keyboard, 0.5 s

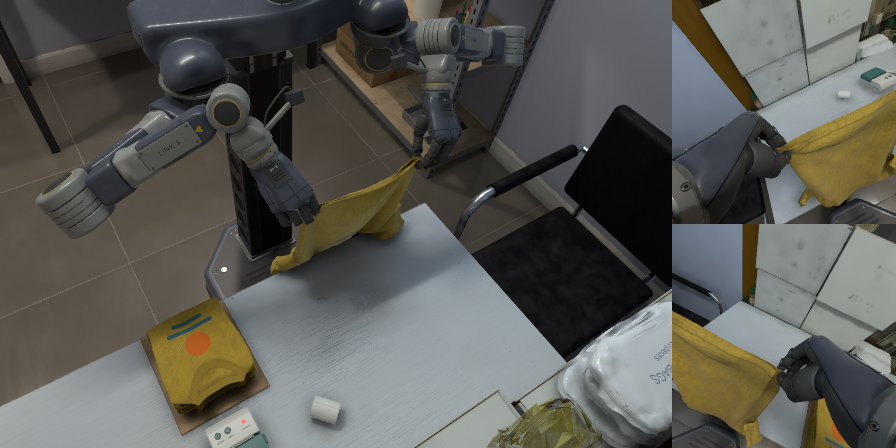R -2 769 602, 26 95 19, 57 1 -82, 0, tips 17 49 120, 22 60 126, 4 54 124, -12 52 122, -28 54 109. L 217 768 738, -28 95 -15, -48 -1 88, 0, tips 15 -46 122, 17 -58 126, 4 -54 124, -12 -51 122, -27 -53 109. Base. Camera 1070, 6 80 59, 100 -7 0

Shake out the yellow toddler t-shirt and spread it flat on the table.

R> d38 f39 s62 k3 e1 L> d38 f40 s62 k1 q1 l2
